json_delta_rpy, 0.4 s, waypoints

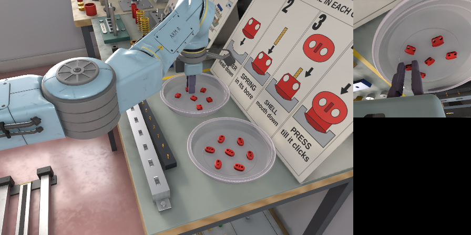R 716 211 15, 0 0 -100, -14 -99 0, 15. Base. Camera 499 -358 445, 22 72 -66, 95 -31 -2

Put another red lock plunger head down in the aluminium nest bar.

{"arm": {"position": {"x": -3.9, "y": -1.1, "z": 14.0}, "rotation": {"roll": 0.0, "pitch": -5.7, "yaw": 0.8}, "grip": 0.07}, "base": {"forward": 0.0, "left": -0.2, "turn_left": 0.0}}
